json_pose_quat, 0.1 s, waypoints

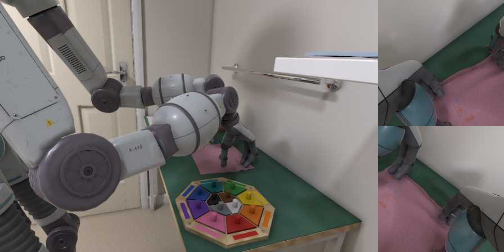R 671 -17 766, -12 -1 -99, 99 7 -12, 66, tips 21 15 153, 30 102 154, 6 101 155. L 704 162 770, -29 1 -96, -95 7 29, 56, tips 22 -20 153, 30 -95 154, 5 -97 154. Base. Camera 301 -633 1128, 28 91 -31, 96 -29 3
{"right": {"position": [0.671, -0.017, 0.766], "rotation": [0.042, -0.681, -0.730, 0.044], "gripper": 0.066, "thumb": [0.021, 0.015, 0.153], "index": [0.030, 0.102, 0.154], "middle": [0.006, 0.101, 0.155]}, "left": {"position": [0.704, 0.162, 0.770], "rotation": [0.103, 0.673, -0.725, -0.103], "gripper": 0.056, "thumb": [0.022, -0.020, 0.153], "index": [0.030, -0.095, 0.154], "middle": [0.005, -0.097, 0.154]}, "base": [0.000, 0.000, 0.000]}

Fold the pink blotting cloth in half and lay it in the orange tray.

{"right": {"position": [0.672, -0.018, 0.762], "rotation": [0.041, -0.681, -0.730, 0.042], "gripper": 0.067, "index": [0.030, 0.101, 0.154], "middle": [0.006, 0.104, 0.156]}, "left": {"position": [0.705, 0.162, 0.766], "rotation": [0.105, 0.673, -0.724, -0.106], "gripper": 0.063, "index": [0.031, -0.107, 0.155], "middle": [0.007, -0.101, 0.155]}}
